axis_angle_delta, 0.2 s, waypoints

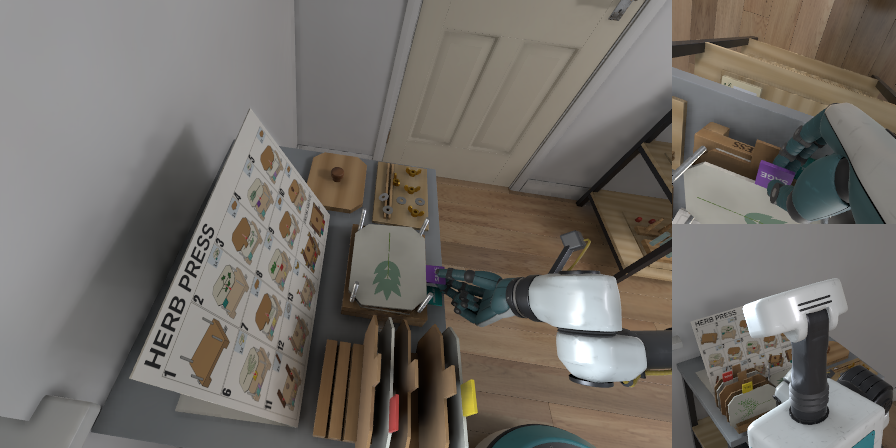R 481 -493 74, 71 -60 -36, -38 9 -92, 9, tips 14 35 124, 18 60 125, 4 58 124, -10 43 56, -22 42 51. Base. Camera 746 -232 608, -11 -58 -80, -99 9 8

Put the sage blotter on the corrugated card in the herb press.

position: -1.3 0.2 0.4; rotation: -0.95 -0.20 0.22 0.1; gripper: 1.1; thumb: 0.0 0.0 0.0; index: 0.0 0.0 0.0; middle: -0.1 0.2 0.1; ring: 0.0 0.0 0.0; little: 0.0 0.0 0.0
base: 0.0 0.0 0.0
